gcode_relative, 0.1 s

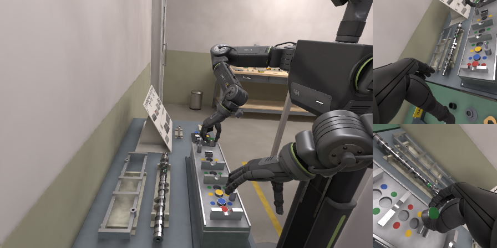R 409 -116 1059, -13 2 -99, 98 -13 -13, 22, tips 13 22 105, 20 55 105, 6 58 105, -8 34 50, -18 34 45. L 453 313 1152, 0 0 -100, -67 74 0, 81, tips 13 10 103, 18 -89 104, 3 -90 105, -11 -90 102, -24 -88 86. Base. Camera 679 625 1454, -19 -90 -40, -98 18 8

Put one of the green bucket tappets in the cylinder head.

T1 G91 G1 X3.5 Y27.2 Z0.0 A0.0 B1.0 C-0.4 S7.2
T2 G91 G1 X0.1 Y0.5 Z-0.2
